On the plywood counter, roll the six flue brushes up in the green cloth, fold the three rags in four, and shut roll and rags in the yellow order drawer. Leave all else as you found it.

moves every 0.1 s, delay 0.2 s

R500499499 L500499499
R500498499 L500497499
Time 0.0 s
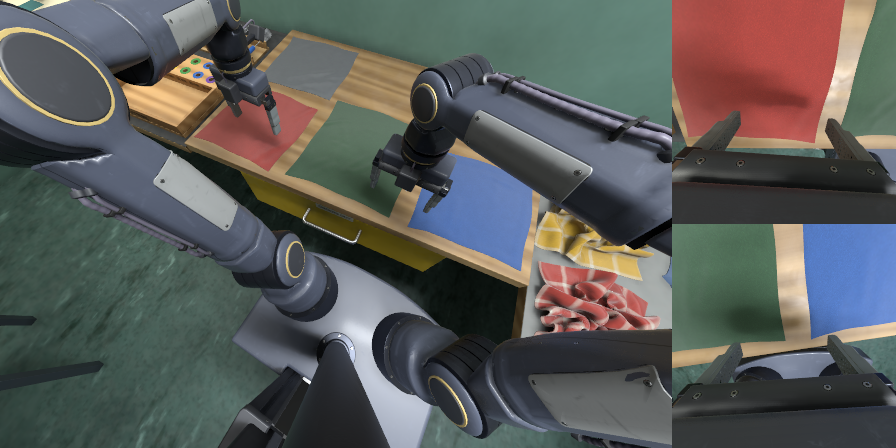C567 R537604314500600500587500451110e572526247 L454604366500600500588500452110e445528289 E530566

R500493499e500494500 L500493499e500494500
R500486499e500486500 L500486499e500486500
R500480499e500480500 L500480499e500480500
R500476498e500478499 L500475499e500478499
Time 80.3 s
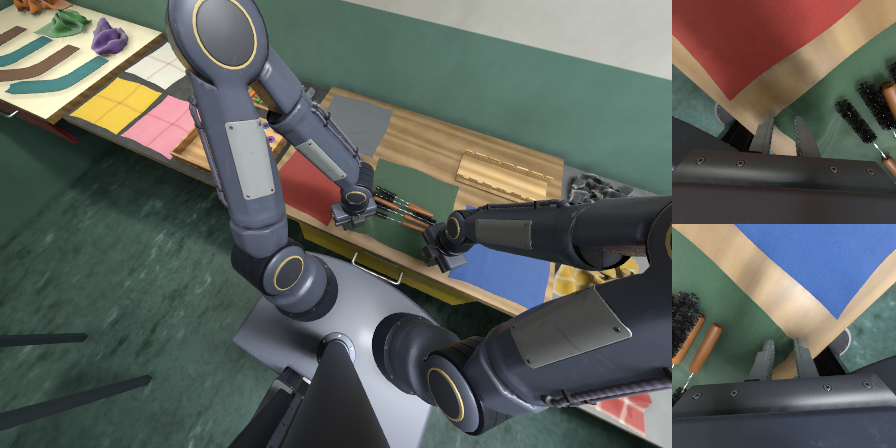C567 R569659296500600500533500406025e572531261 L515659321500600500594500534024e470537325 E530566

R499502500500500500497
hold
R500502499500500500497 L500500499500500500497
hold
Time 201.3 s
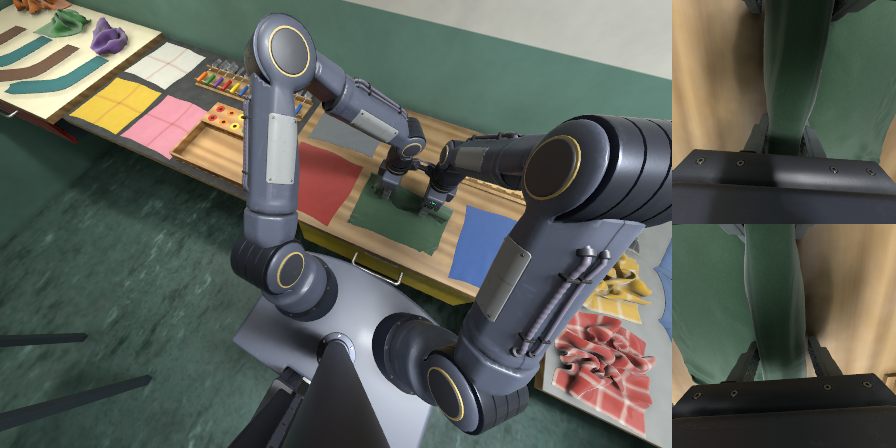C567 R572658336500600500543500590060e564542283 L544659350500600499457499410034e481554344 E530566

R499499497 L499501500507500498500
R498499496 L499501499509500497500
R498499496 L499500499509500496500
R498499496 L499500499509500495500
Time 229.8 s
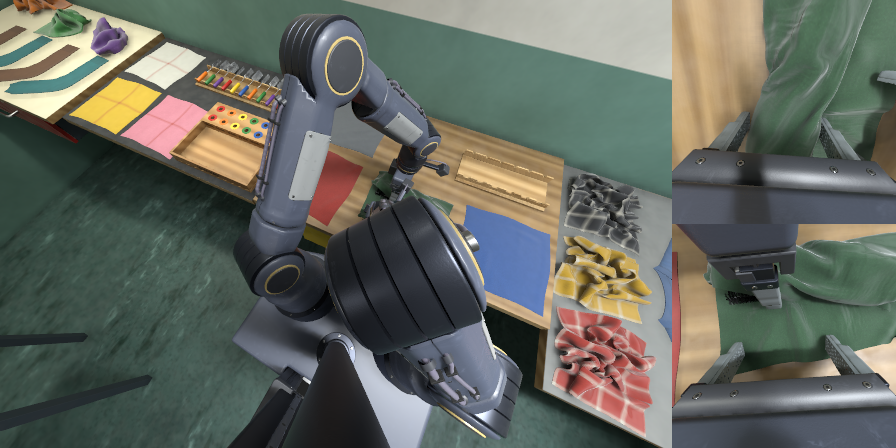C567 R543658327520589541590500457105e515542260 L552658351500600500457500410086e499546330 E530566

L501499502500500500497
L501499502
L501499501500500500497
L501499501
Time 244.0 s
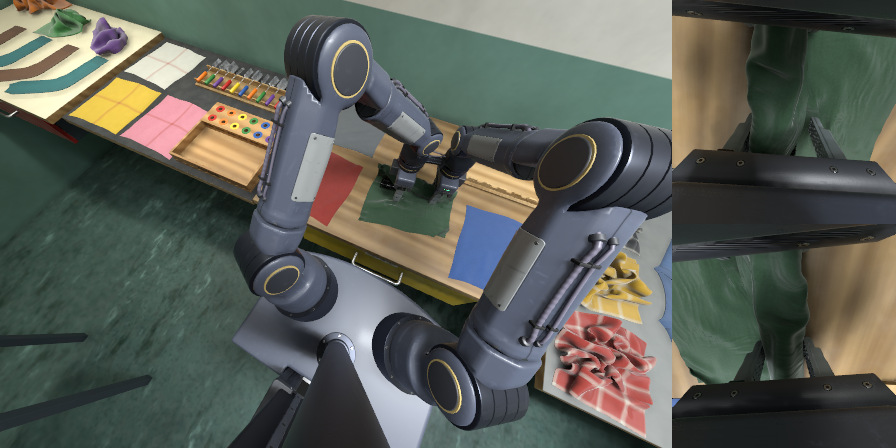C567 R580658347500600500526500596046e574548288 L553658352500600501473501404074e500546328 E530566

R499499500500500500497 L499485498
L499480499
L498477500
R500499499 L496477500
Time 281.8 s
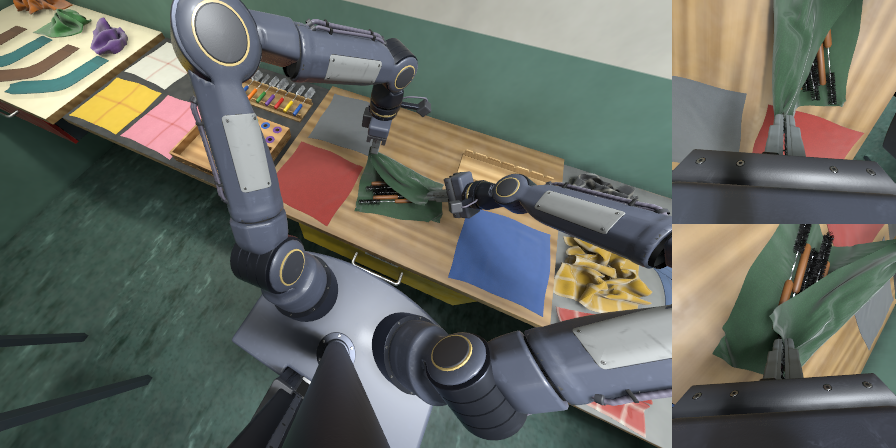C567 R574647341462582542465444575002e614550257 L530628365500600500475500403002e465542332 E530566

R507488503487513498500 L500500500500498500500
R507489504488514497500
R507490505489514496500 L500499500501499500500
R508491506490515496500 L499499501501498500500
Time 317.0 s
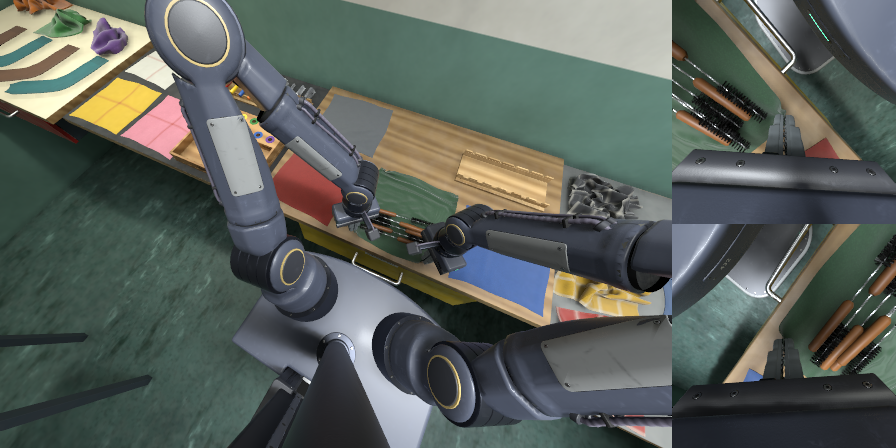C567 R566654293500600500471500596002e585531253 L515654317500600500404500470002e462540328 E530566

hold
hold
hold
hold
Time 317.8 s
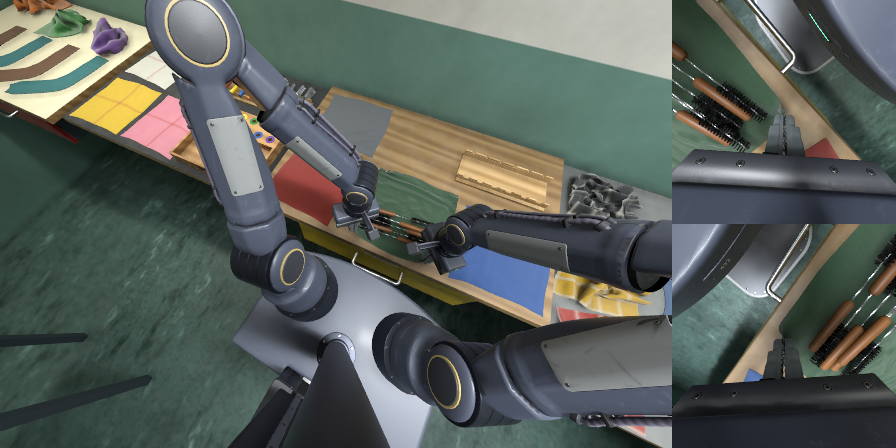C567 R566654293500600500471500596002e585531253 L515654317500600500404500470002e462540328 E530566

hold
hold
hold
hold
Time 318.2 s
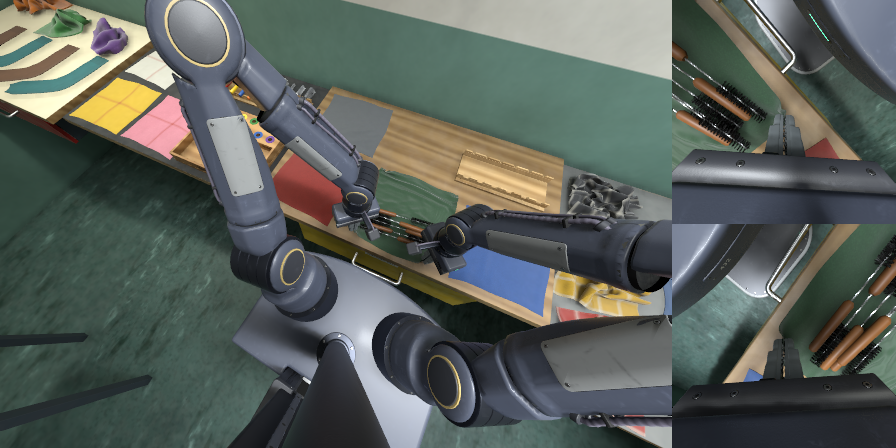C567 R566654293500600500471500596002e585531253 L515654317500600500404500470002e462540328 E530566

hold
hold
hold
R501498502500503500500 L501498502500498500500
R503496505500506500500 L503497505500495500500
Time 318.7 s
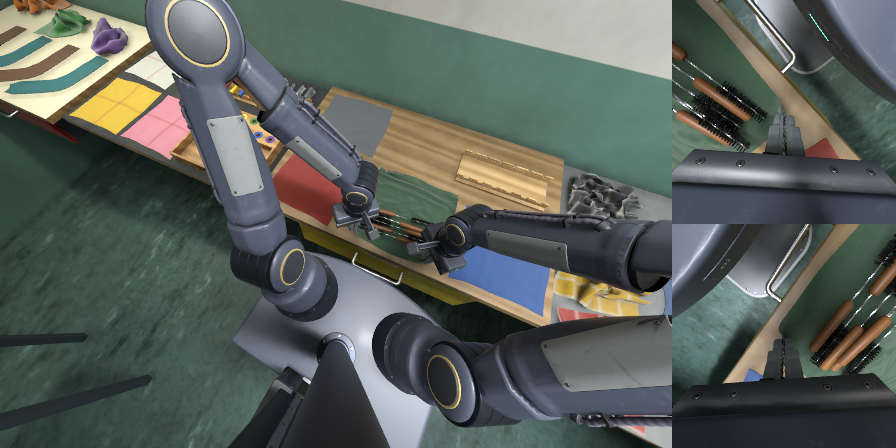C567 R566654293500600500471500596002e585531253 L515654317500600500404500470002e462540328 E530566

R505495509500508500500 L505495508500492500500
R506494511500510500500 L506494510500489500500
R507493512500513500500 L507493512501488500500
R507492512500514500500 L507492512501487500500
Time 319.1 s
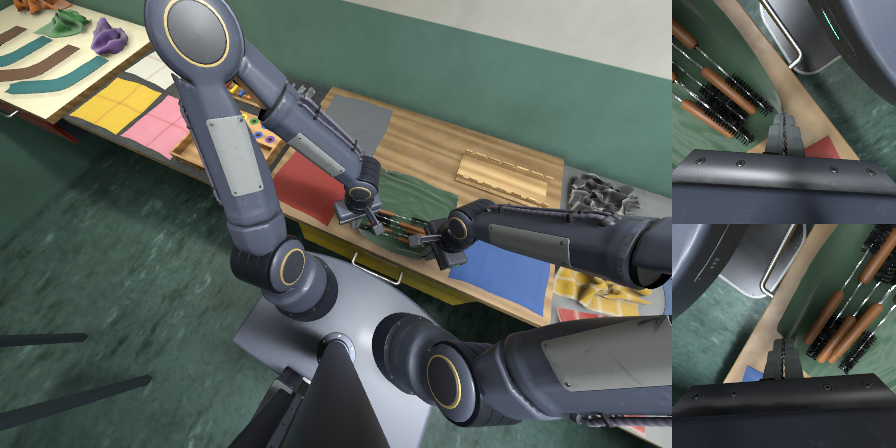C567 R567652297500600500481500598002e585531253 L517653320500600500408500460002e462539328 E530566

R506492511500515500500 L506492511500485500500
R505492510501515499500 L505492510500484500500
R505492510501515499500 L505492510500484500500
R506492510500515500500 L506491510500485500500
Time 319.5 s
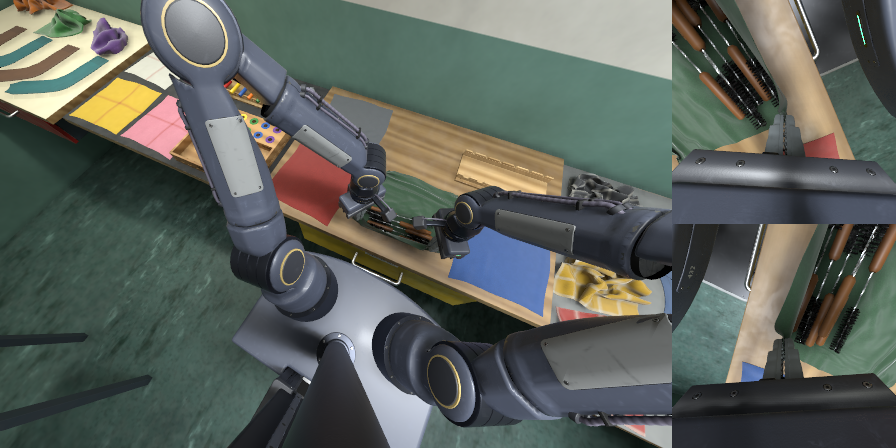C567 R570649302500600500502500600002e585531253 L520650325500600500419500442002e462539327 E530566

R507492510500516500500 L507491511501485500500
R506492510500516500500 L506492510501485500500
R505492510500515500500 L505493510500485500500
R506493511500516500500 L506493511500484500500
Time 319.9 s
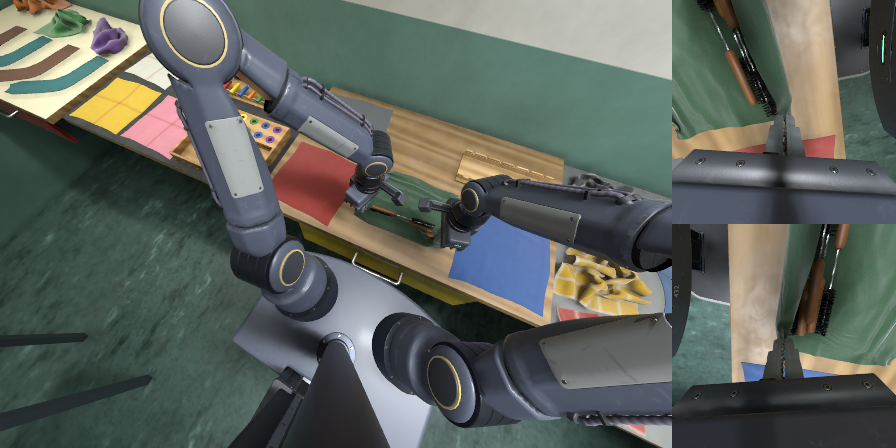C567 R572646306500600500524500597002e584531253 L522646330500600501433500426002e462538326 E530566

R506494511500516500500 L506494511500484500500
R506495511500515500500 L506495511500485500500e502503504
R506496511500515500500 L506497510500485500500
R506497511500515500500e494501508 L506497511500484500500
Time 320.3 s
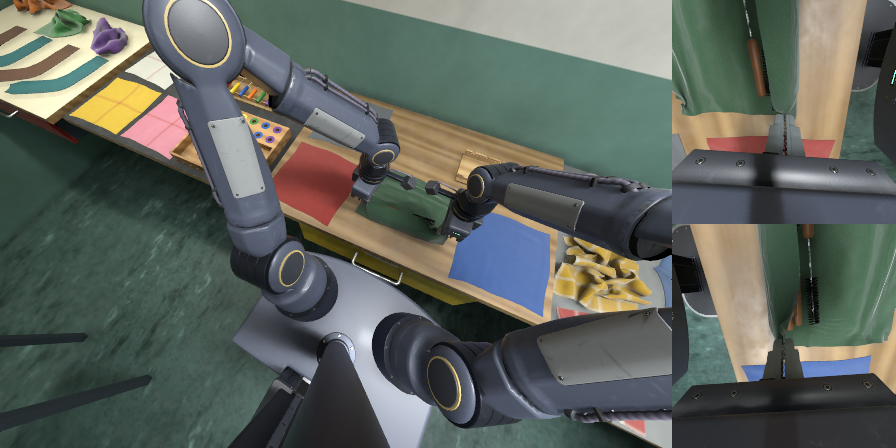C567 R575644311500600500546500589002e584531255 L525644335500600500452500412002e463538327 E530566

R506498511500515500500 L506497511501484500500
R506498510501515499500 L505498511501485500500
R506499511500516499500 L506499511500485500500
R506499512500516500500 L506500511500485499500
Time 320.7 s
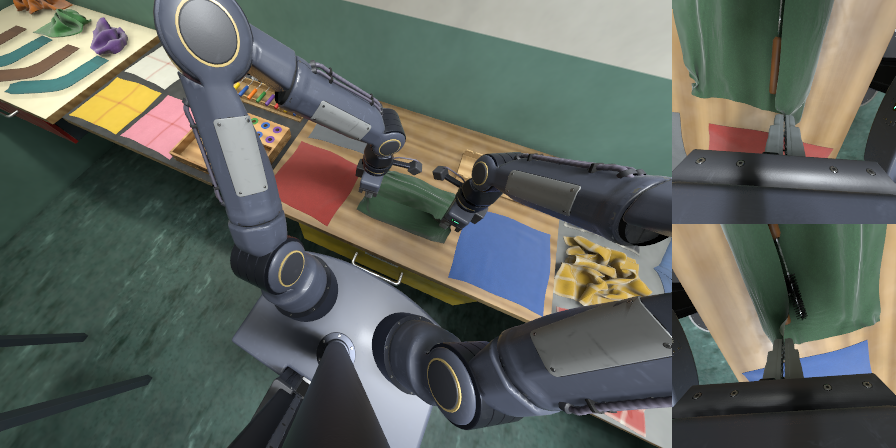C567 R578643316500600500564500577002e582532258 L527643340499600501473500404002e465539328 E530566

R506501512500515500500 L506501511500485500500
R506502511501515500500 L507501512501485500500
R506502510501513500500 L506502511501486500500
R505501508500511500500 L505502508500489500500
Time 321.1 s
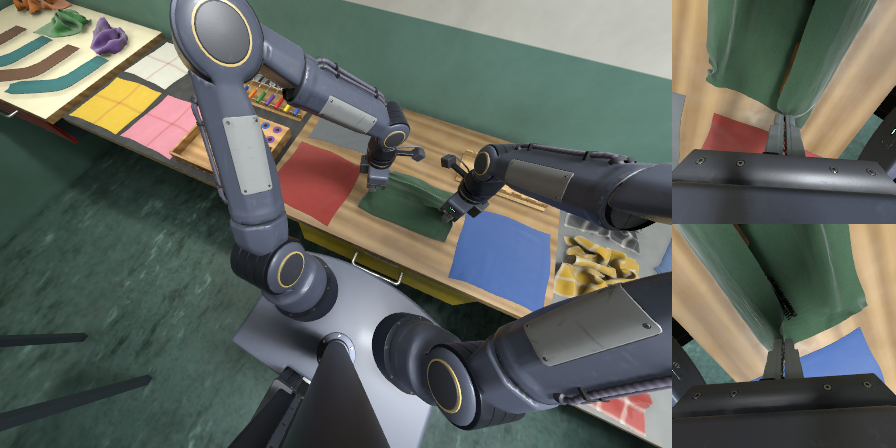C567 R580643321500600500580500560002e581533262 L530644345499600500494500400002e468540330 E530566

R503501506500508500500 L503501505500492500500
R502501504500506500500 L502500504500494500500
R501500502
hold
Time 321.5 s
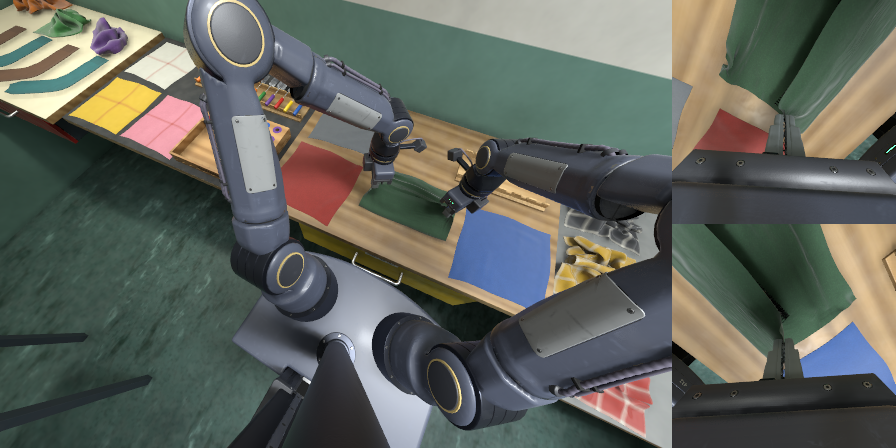C567 R582644324500600500587500550002e580534265 L532644348499600500508500400002e470541331 E530566

hold
hold
hold
R500500499500501500500 L500500500500499500500
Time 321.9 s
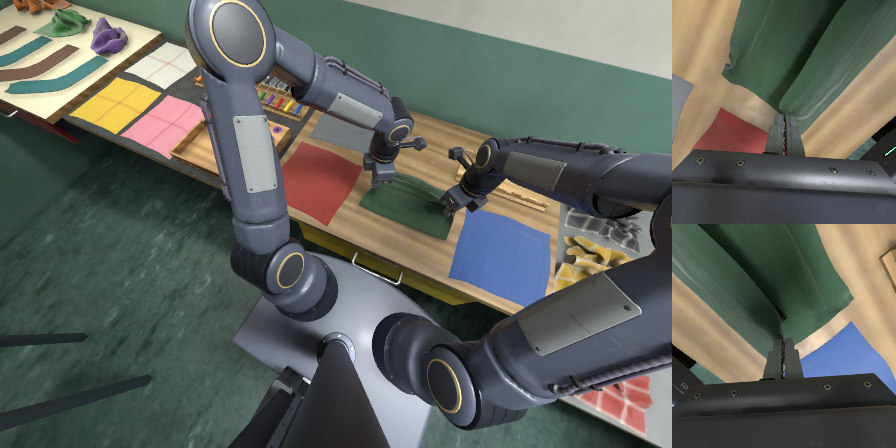C567 R582644325500600500587500549002e580534265 L532644348499600500508500400002e470541331 E530566

R502502502500503500500 L501502502500497500500
R503504505500505500500 L503504504500495500500
R505506507500507500500 L504506507500493500500
R506507509500508500500 L505507509500492500500
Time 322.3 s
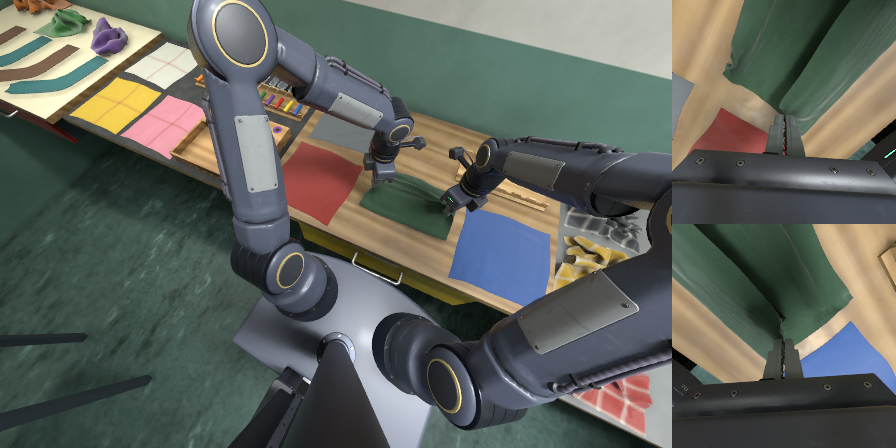C567 R583645326500600500589500546002e580535267 L532645349499600500512500401002e471542332 E530566

R506509510501508500500 L506509510501492500500
R505510509501508500500 L505509509501493500500
R505510507500507500500 L505510508500494499500
R505509506500505500500 L504509507500495499500
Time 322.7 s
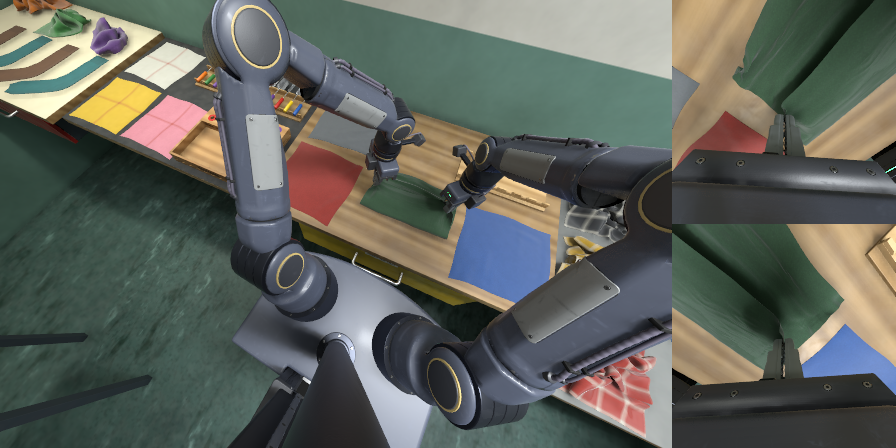C567 R585649330500600500594500535002e580538272 L535649354499600500523501403002e474544335 E530566

R504507505500503499500 L502508506500496500500
R502505503500502499500 L502505504501497500500
R501502501
R500500500501501500500
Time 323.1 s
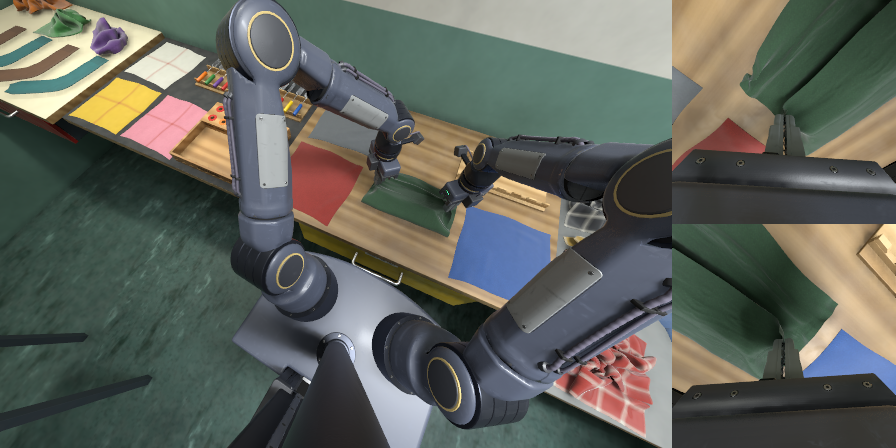C567 R586652332500600500595500530002e580540275 L536653356500600500529500404002e476546337 E530566

hold
L500500499
hold
hold
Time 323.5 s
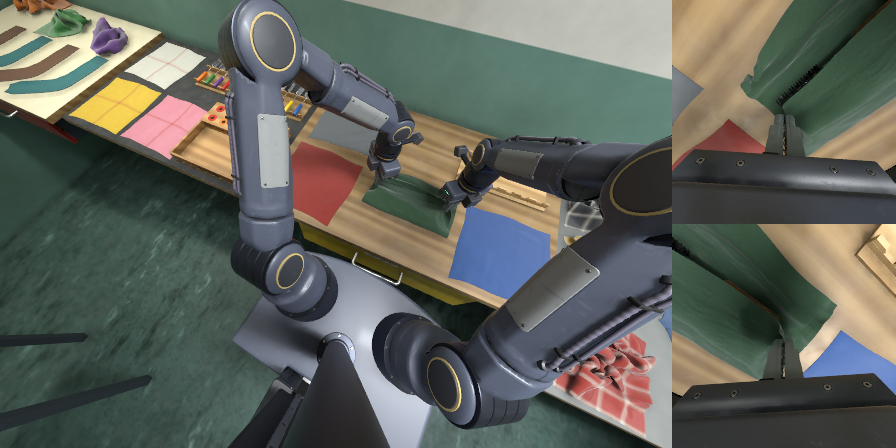C567 R586652333500600500596500529002e580540276 L536653356500600501529501404002e477546337 E530566

hold
hold
hold
hold
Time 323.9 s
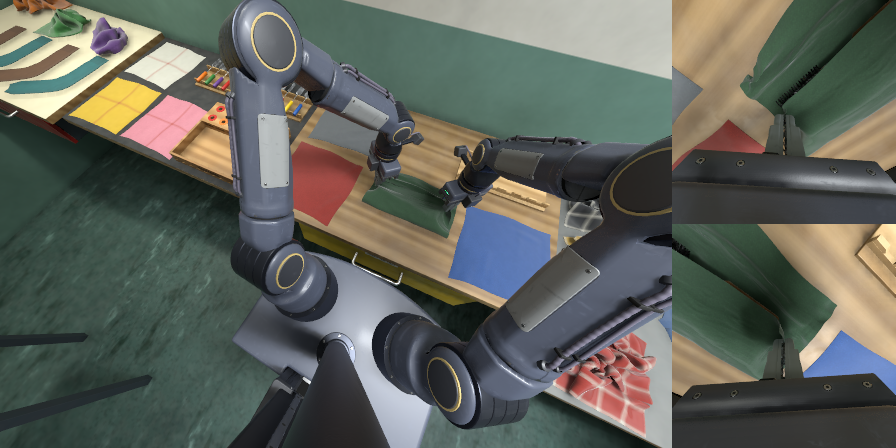C567 R586652333500600500596500529002e580540275 L536653356500600501529501404002e477546337 E530566

hold
hold
hold
hold
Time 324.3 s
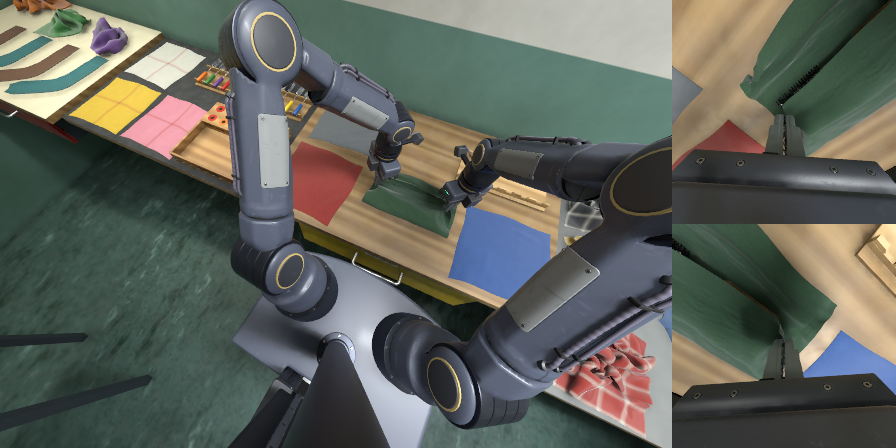C567 R586652333500600500596500529002e580540275 L536653356500600501529501404002e477546337 E530566

hold
hold
hold
hold
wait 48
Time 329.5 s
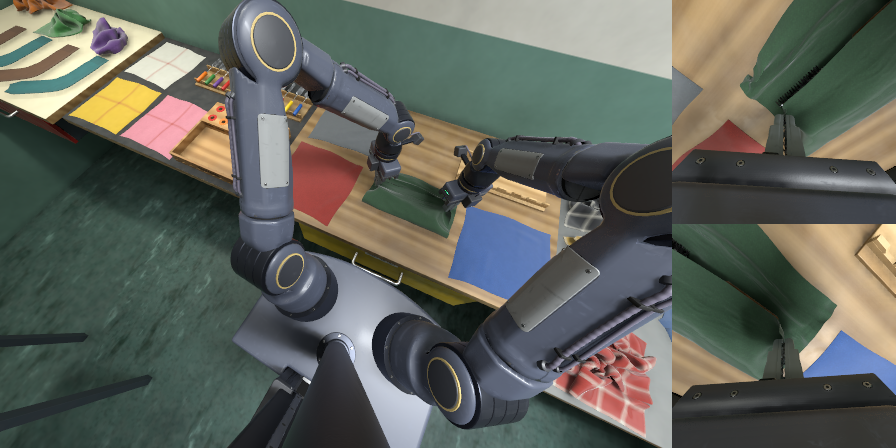C567 R586652333500600500596500529002e580540275 L536653356500600501529501404002e477546337 E530566

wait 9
R501500501 L501499502
R502500503 L502499505
R503500506 L504499508
R503499507 L505499510
R504500507 L505500511
R504501507500500500500 L505501511
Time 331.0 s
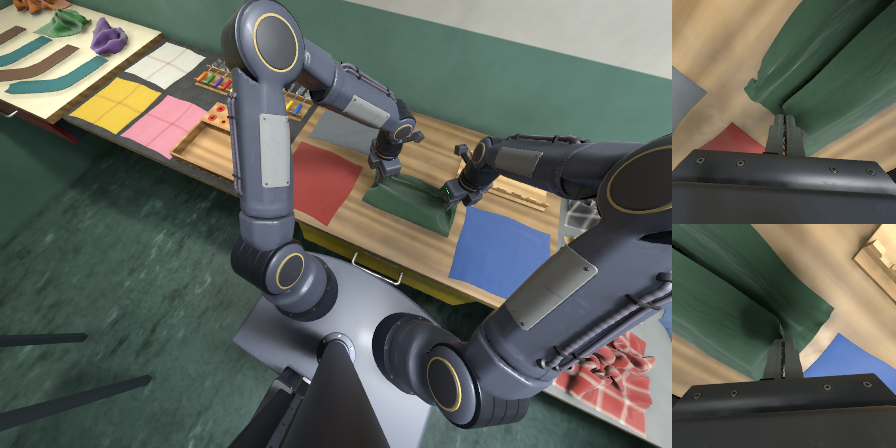C567 R587653335500600500596500529002e580541277 L537653359500600501529501404002e478548338 E530566

R504503507 L505503510
R503504506 L504505508500500500500
R502504504 L503505506
R501502502 L502504503
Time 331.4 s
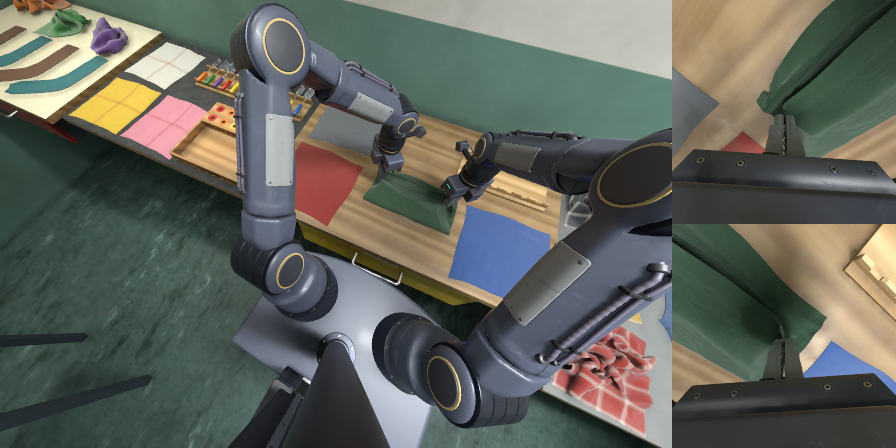C567 R589654338500600500596500529002e581543280 L539654364500600501529501404002e480551341 E530566

R500501500 L501502501
hold
hold
hold
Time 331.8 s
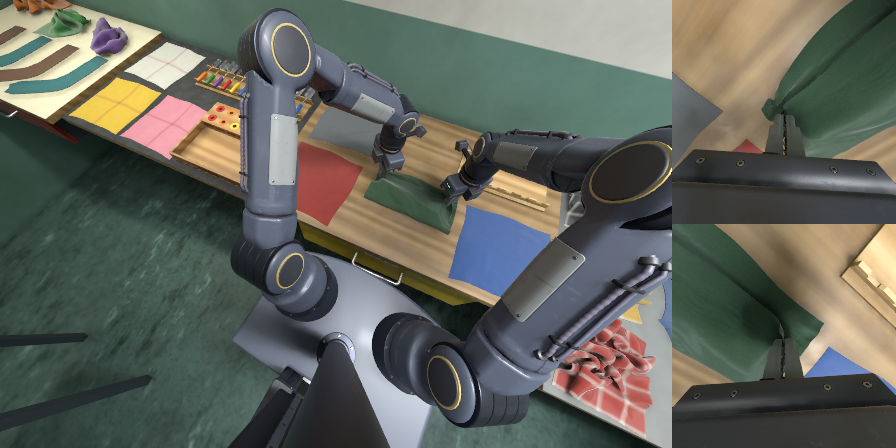C567 R589655339500600500596500529002e581544281 L540656365500600500529500404002e481552341 E530566

hold
hold
hold
hold
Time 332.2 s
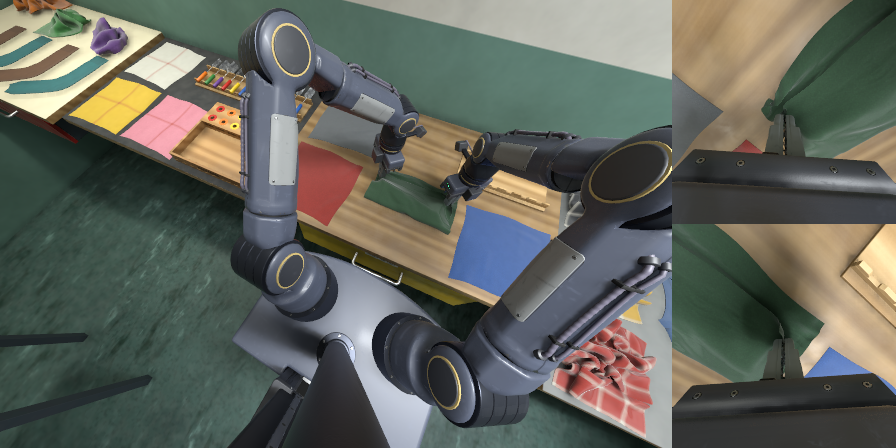C567 R589655339500600500596500529002e581544281 L540656365500600500529500404002e481552341 E530566

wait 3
R500501499 L499501499
R500503499 L499502499
R500504499 L500503499
R500504500 L500503499
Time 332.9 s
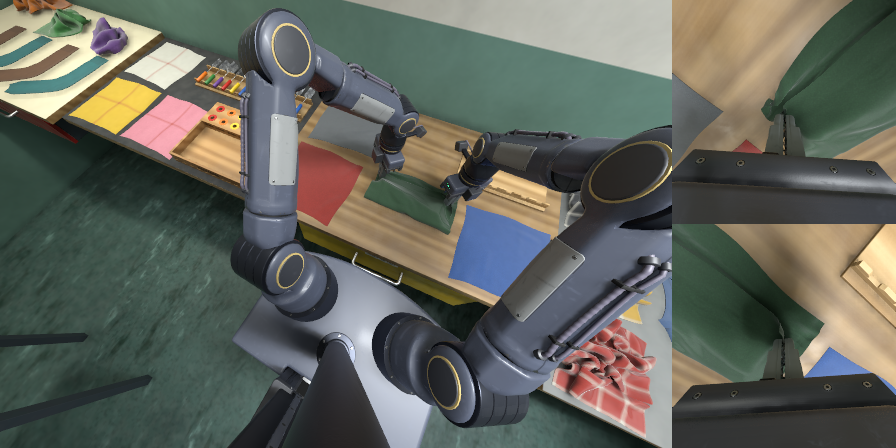C567 R590655339500600500596500529002e581544281 L540656365500600500529500404002e481552342 E530566

R500504500 L500503499
R500503500 L499503499
hold
hold
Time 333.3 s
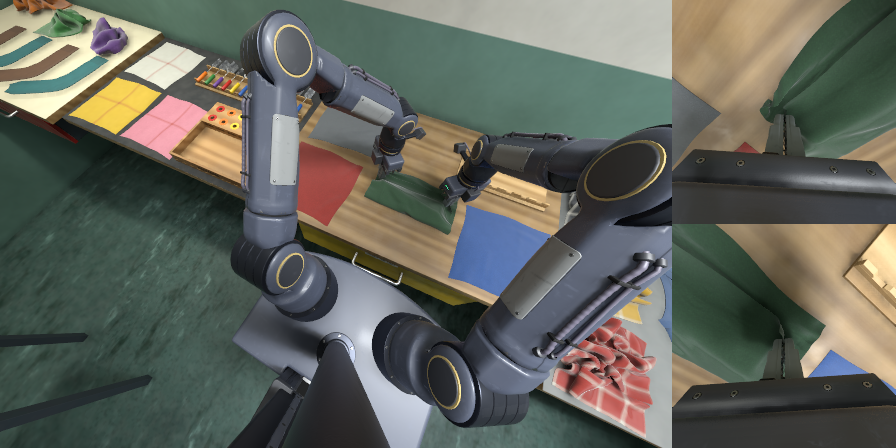C567 R590657339500600500596500529002e582545282 L540658365500600500529500404002e481552342 E530566

hold
R500500499500500500513 L500499500500500500513
hold
L500500499
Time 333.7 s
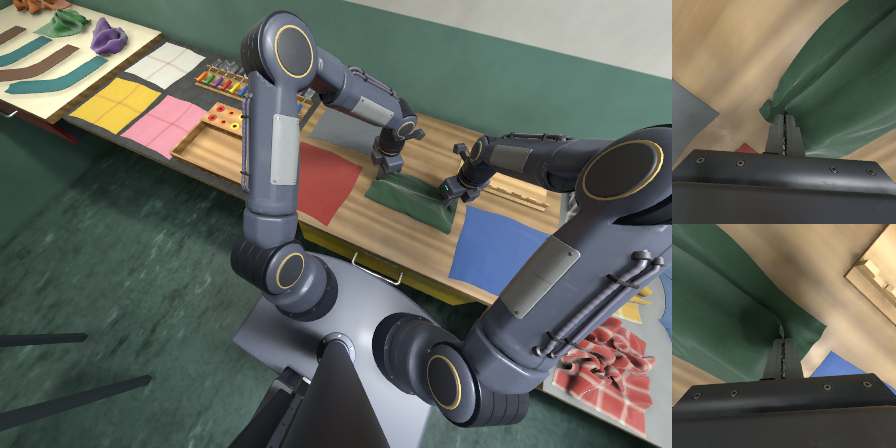C567 R590657339500600500596500529002e582545282 L540658365500600500529500404002e481552342 E530566

hold
hold
hold
hold
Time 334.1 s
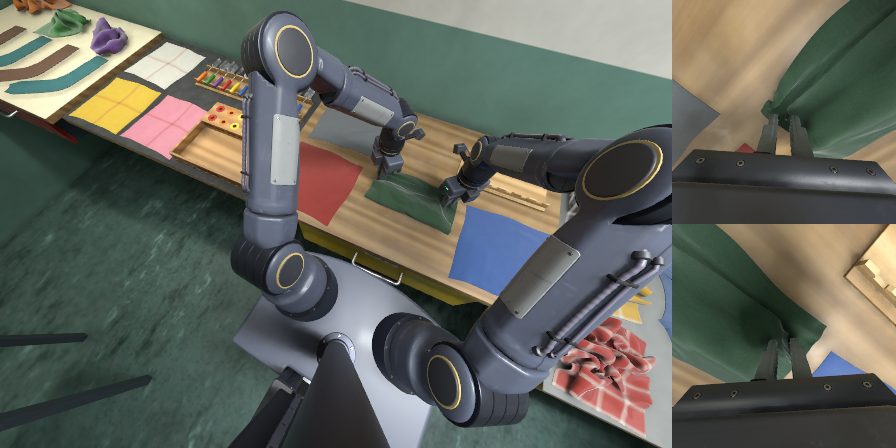C567 R590658339500600500596500529015e582545282 L540658365500600500529500404015e481553342 E530566

hold
hold
hold
R500496499 L500497499
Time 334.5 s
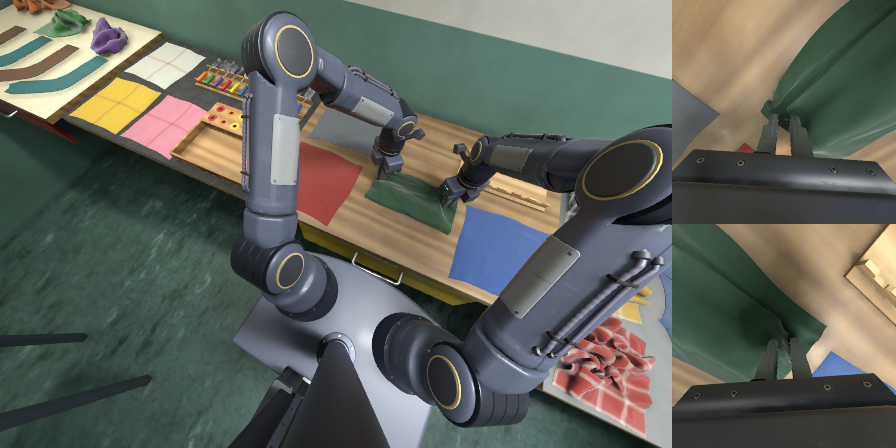C567 R590658339500600500596500529015e582545282 L540658365500600500529500404015e481553342 E530566

R500491499500499500500 L499492500500501500500
R500485498500498500500 L499485499500502500500
R499479497500497500500 L498478497500503500500
R499479495500494500500 L497479495500505500500
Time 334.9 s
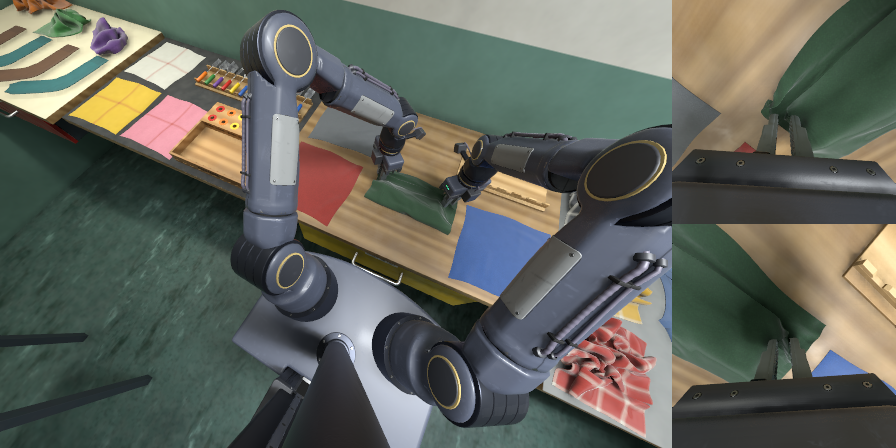C567 R590655339500600500595500530015e582544280 L540656365499600500528500404015e480551341 E530566

R499486495500489500500 L497486495500509500500e491497499
R499493495500486500500 L498493496500513500500
R499495495500484500500 L498495496500515500500
R498495495500483500500 L497495494500515500500
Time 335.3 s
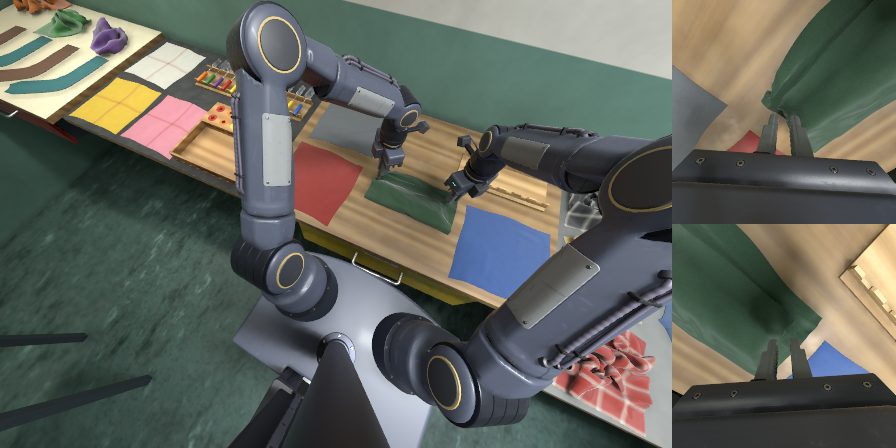C567 R590649338500600500591500541015e583541276 L539649364500600500518500402015e476549340 E530566

R497495494500483500500 L497495492500515500500
R497495493500484500500 L496495492500514500500
R497495493500484500500 L496495493500515500500
R497495493500483500500 L496495492500515500500
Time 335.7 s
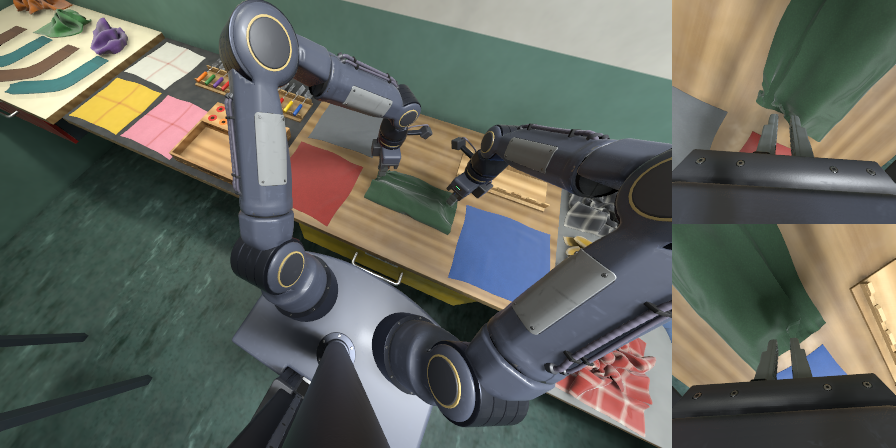C567 R589647336500600500579500562015e585540273 L538647362500600500496500400015e474548339 E530566

R497496493500483500500 L497496492500515500500
R498496493500484500500 L497496493500514500500
R498496494500485500500 L497496493500513500500
R498496494500487500500 L497496494500511500500
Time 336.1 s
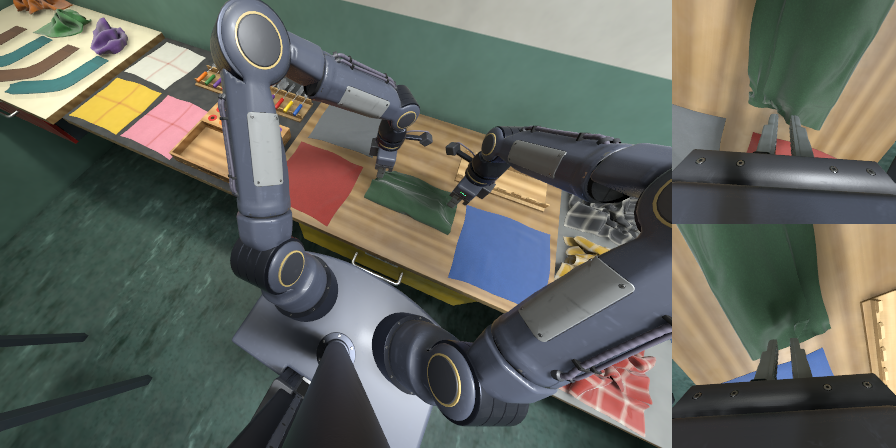C567 R588645333500600500561500579015e586539270 L537646359500600500475500403015e472547338 E530566

R497497495500489500500 L498496495500510500500
R498497496500492500500 L498497496500507500500
R499498497500495500500 L499498497500505500500
L499499497
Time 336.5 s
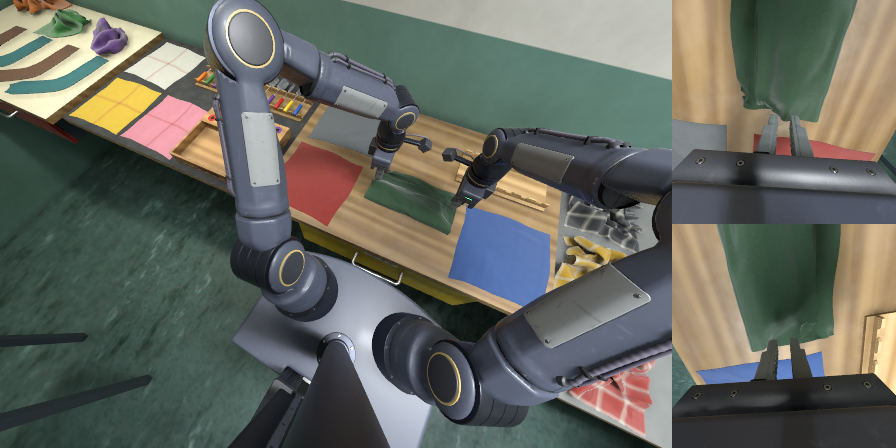C567 R587644331500600500546500589015e587538268 L536644357500600500460500408015e470547338 E530566

R500499499500499500500
hold
hold
hold
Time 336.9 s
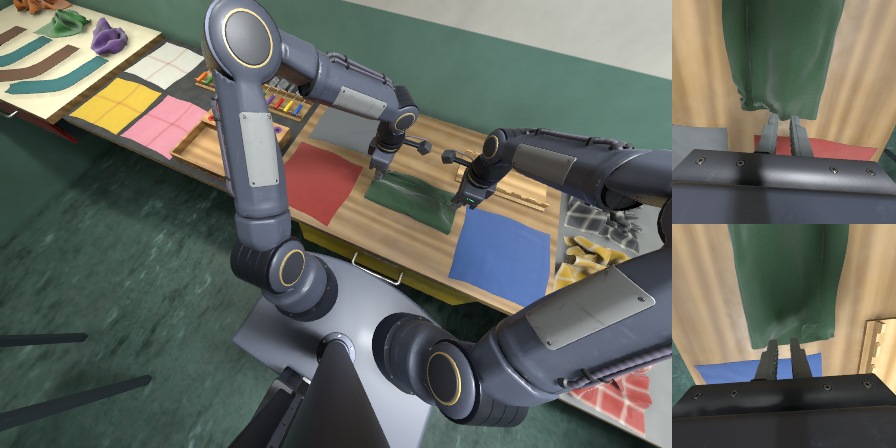C567 R587644331500600500543500590015e588538268 L535644356500600500457500410015e470547337 E530566

R495500500500500500540 L504499497500500500540
R490500502500500500540 L508500493500500500540
R485500504500500500540 L512500489500500500540
R482500505500500500540 L515500488500500500540
R480501505500500500540 L516501487500500500540
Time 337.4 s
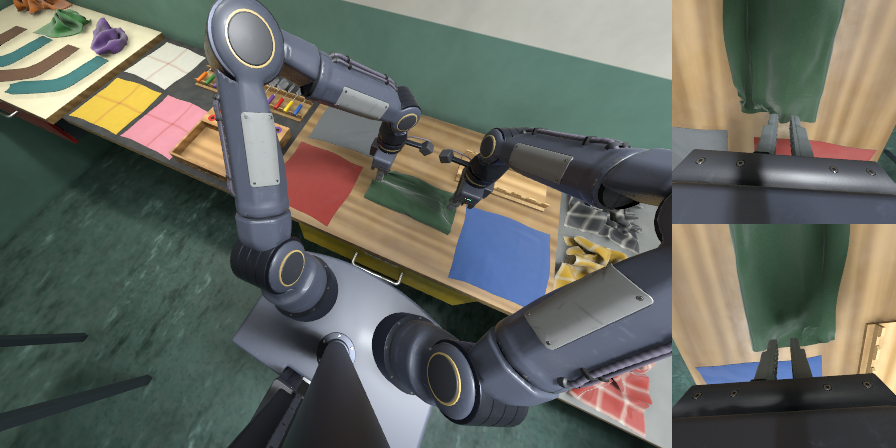C567 R584644331500600500543500590023e586538269 L538644355500600500457500410023e472547338 E530566

R481503504501500500540 L515503487500500500540
R484507504501500500540 L513508489500500500540
R488513503500500500536 L510512492501500500537
R493517501 L506516495
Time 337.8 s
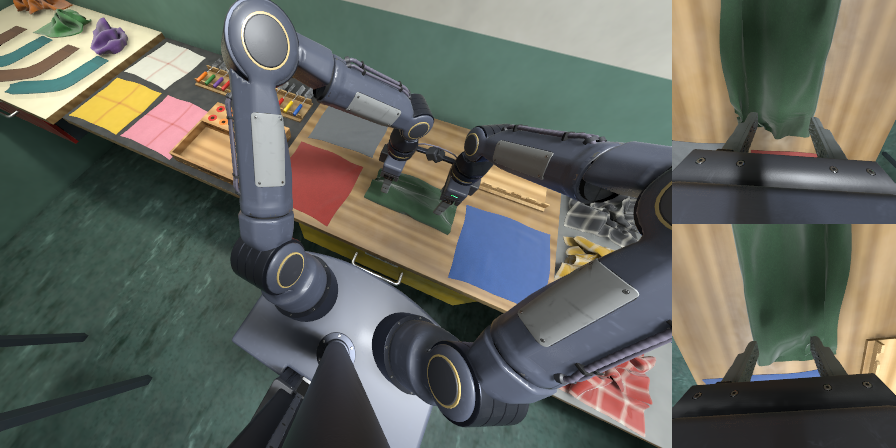C567 R576645334500600500543500590081e583539272 L544645350500600500457500410081e478548338 E530566

R498519500 L502518498
R499520499e497507512 L500519498
R500518499 L499518499
R499514499 L499515499
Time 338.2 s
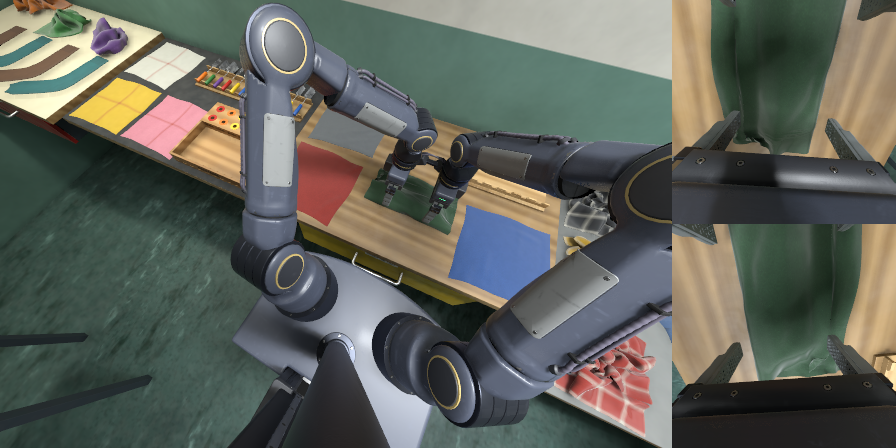C567 R574652335500600500543500590110e582542277 L547652348499600501457500410110e482551341 E530566

R500510499 L500509499
R500505499 L500504499
hold
hold
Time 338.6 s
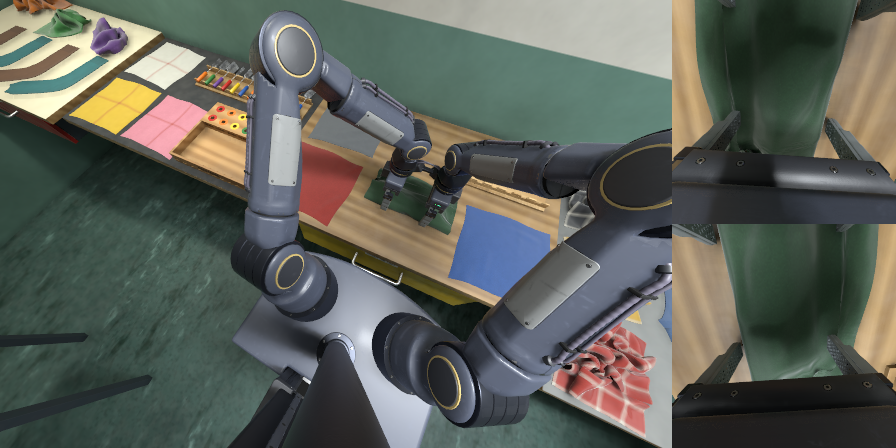C567 R574658334500600500543500590110e582544280 L547658348499600501457501410110e484553342 E530566

hold
hold
hold
hold
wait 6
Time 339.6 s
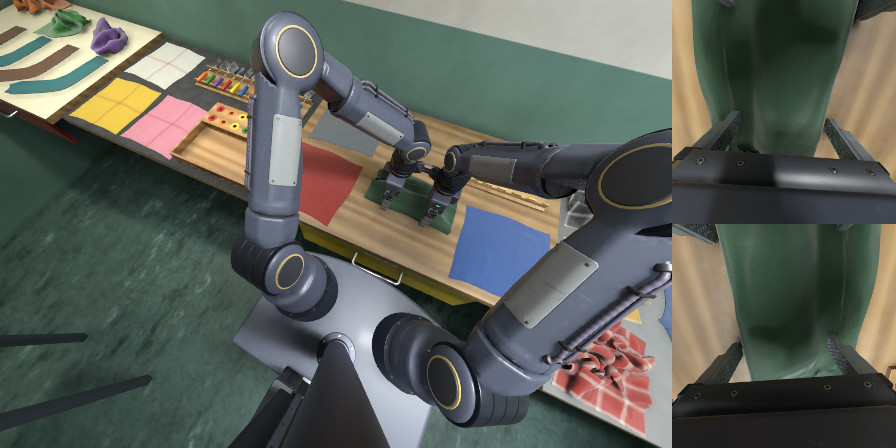C567 R574658334500600500543500590110e582544280 L546658348499600501457501410110e484553342 E530566

hold
hold
hold
hold
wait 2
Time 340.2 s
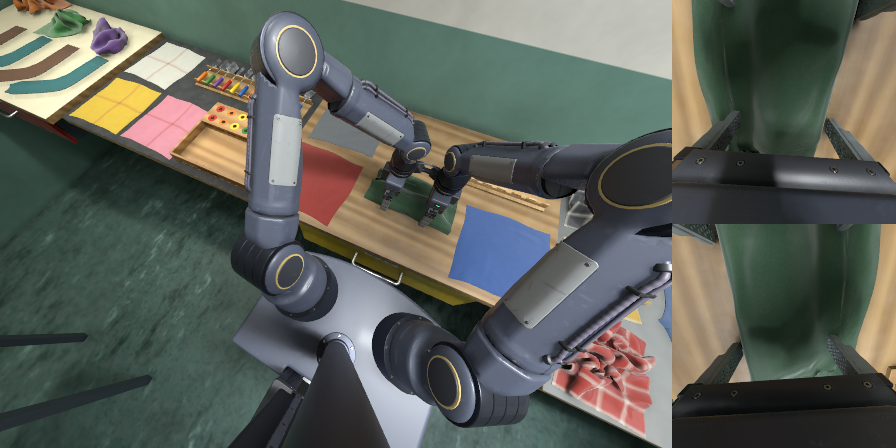C567 R574658334500600500543500590110e582544280 L546658348499600501457501410110e484553342 E530566

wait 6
R500500499500500500495 L500499499500500500495
hold
hold
hold
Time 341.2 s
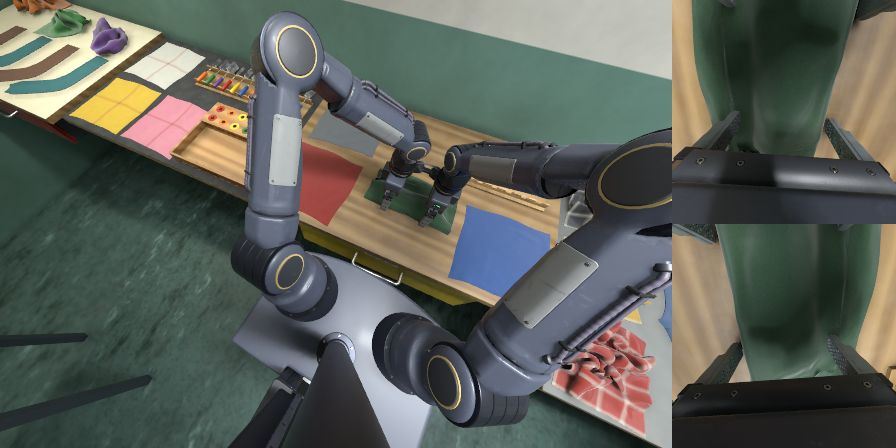C567 R574658334500600500543500590110e582544280 L546658348499600501457500410110e484553342 E530566

R499499499500500500495 L499500500500500500495
hold
R500499499500500500495 L500499499500500500495
R500499499 L500499499
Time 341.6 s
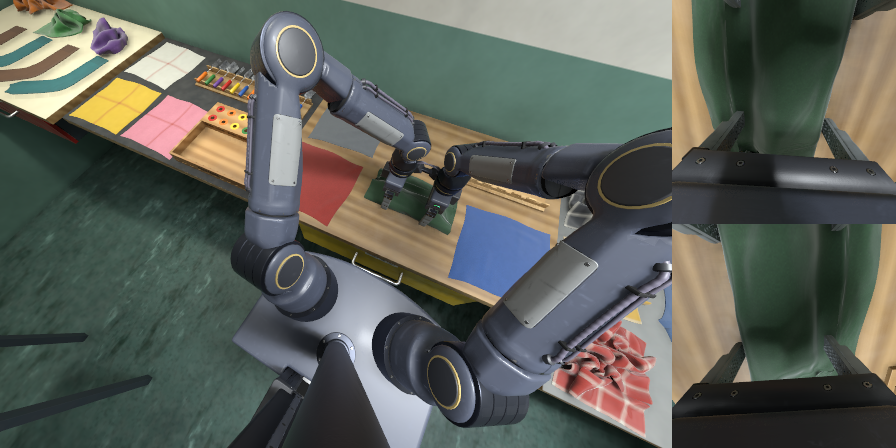C567 R574658334500600500543500590101e582544280 L546658348499600501457500410100e484553342 E530566

R500499499501500500495 L500499499500500499495
hold
R500499499500500500495 L500499499500500500495
hold
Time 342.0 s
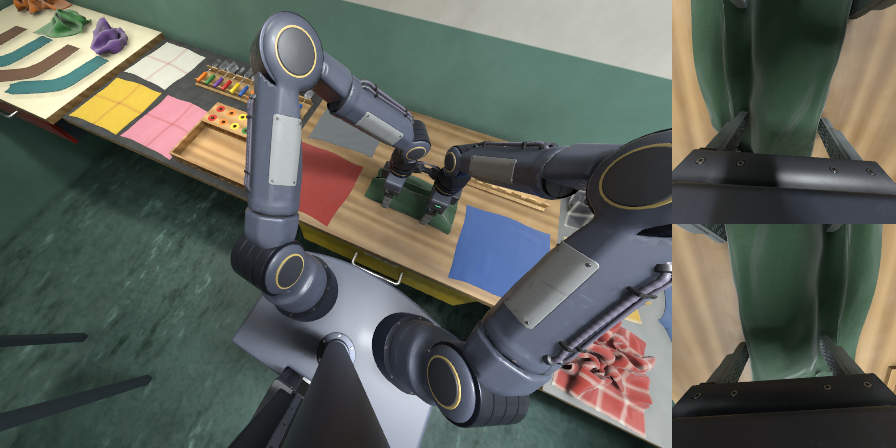C567 R574658334500600500543500590091e582543280 L546658348500600500457501410090e483553342 E530566

R500500500500500500495 L500500499500500500495
hold
R499499499500500500495 L499500499500500500495
hold
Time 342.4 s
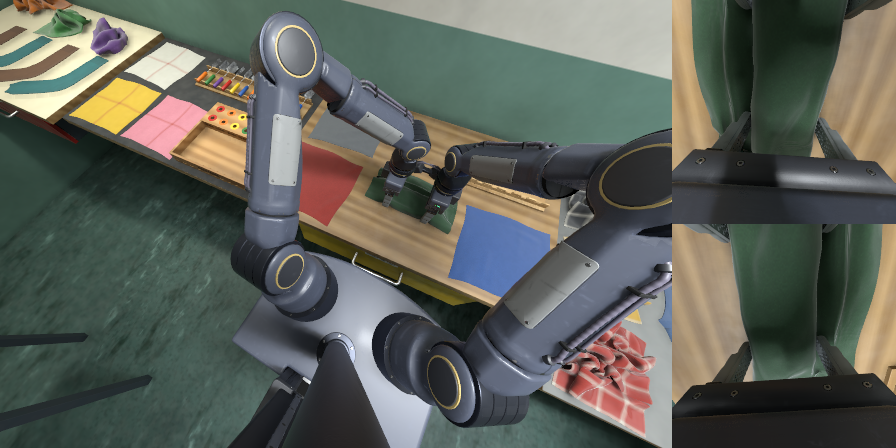C567 R574658334500600500543500590081e582544280 L547658348500600500457500410081e484553342 E530566

R500499499500500500495 L500499499500500500495
L500499499
R500500499500500500495 L500499499500500500495
hold
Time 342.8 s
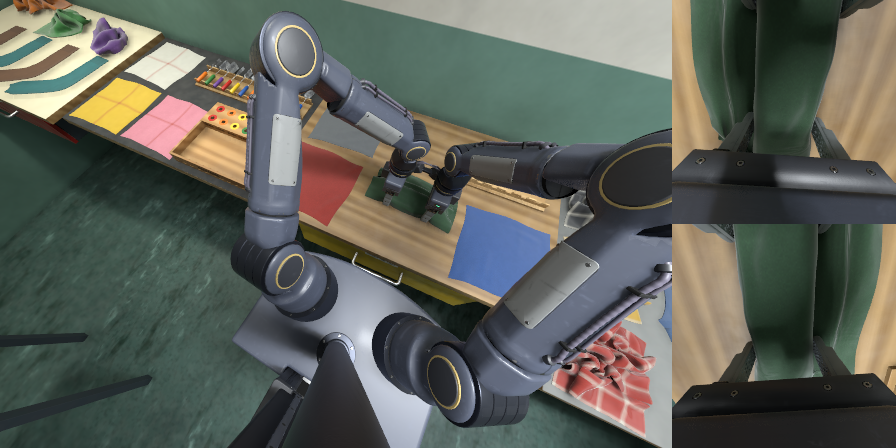C567 R574658334500600500543500590071e582543280 L546658348500600500457500410071e484553342 E530566

R499500499500500500495 L500499500500500500495
hold
R500499499500500500495 L499500499500500500495
hold
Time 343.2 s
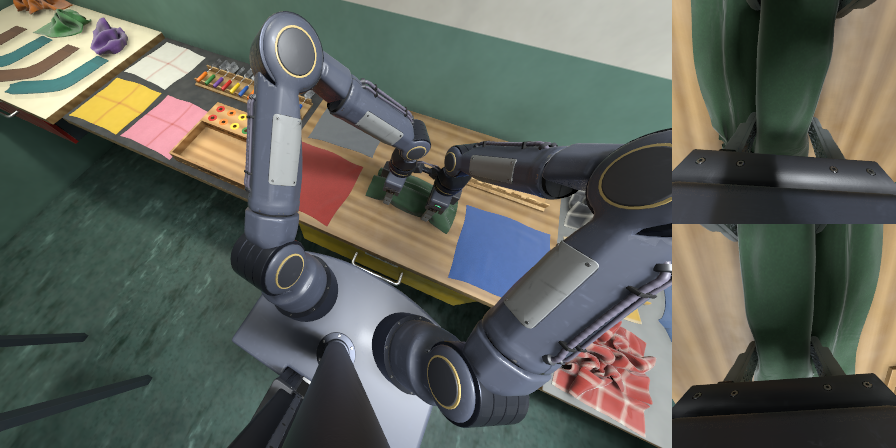C567 R574658334500600500543500590063e582544280 L546658348500600500457500410063e484553342 E530566

R500500499501500500495 L499500499500500500497
hold
L500499499
hold
